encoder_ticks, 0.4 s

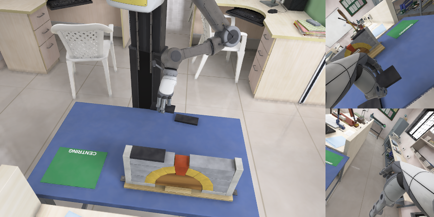R joints 44 106 -33 122 -93 61 -140, 487 -377 496, 0 0 -100, 100 0 0, 104, tips 9 -10 133, 25 112 135, 7 113 135, -11 113 131. L joints -19 43 -36 128 -12 -66 64, 368 308 88, 0 0 -100, -98 -20 0, 43, tips 13 -18 134, 26 -78 135, 7 -78 135, -11 -47 60. Torso joints 906. Base. Camera 1141 606 799, -70 -27 -66, -39 92 4
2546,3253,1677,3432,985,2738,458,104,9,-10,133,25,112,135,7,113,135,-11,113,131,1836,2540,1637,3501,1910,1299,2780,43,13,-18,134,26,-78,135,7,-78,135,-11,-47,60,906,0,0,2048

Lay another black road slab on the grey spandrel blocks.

2545,3254,1677,3433,985,2736,458,104,9,-10,133,25,112,135,7,113,135,-11,113,131,1906,2638,1737,3507,2097,1290,2749,28,14,-32,132,25,-71,134,7,-71,133,-11,-47,60,906,0,0,2048
